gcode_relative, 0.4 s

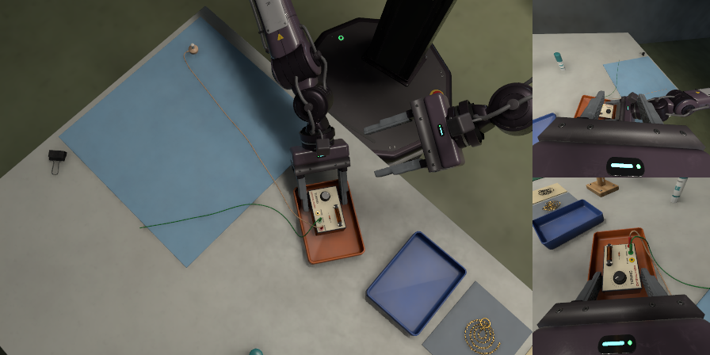R 582 104 17, 56 57 -61, 72 -70 0, 70. L 535 140 267, 56 -62 -55, -65 -74 18, 60. Camera 882 152 1060, -25 -16 -95, -57 82 1

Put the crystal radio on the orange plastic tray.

T1 G91 G1 X-6.4 Y-7.4 Z15.3 A0.0 B0.0 C0.0 S66.6
T2 G91 G1 X0.0 Y0.1 Z0.0
